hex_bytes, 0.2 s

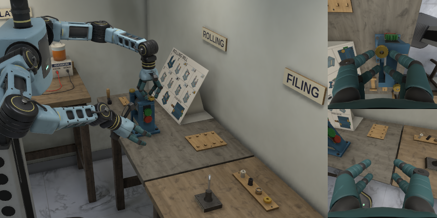R -89 704 1229, 61 64 47, 61 0 -79, 47, tips 19 -31 131, 19 32 131, -19 31 131, -19 -31 131. L -69 693 1582, 0 100 0, -93 0 -37, 30, tips 19 22 130, 19 -24 131, -19 -10 127, -19 10 127. Base. Camera 1681, 0 44 90, 100 0 0

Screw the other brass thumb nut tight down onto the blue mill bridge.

80080080080080080094C80080080080080080080080080080080080081D8668017FF7F8267BE280081480180081480080079382680086D826800800800
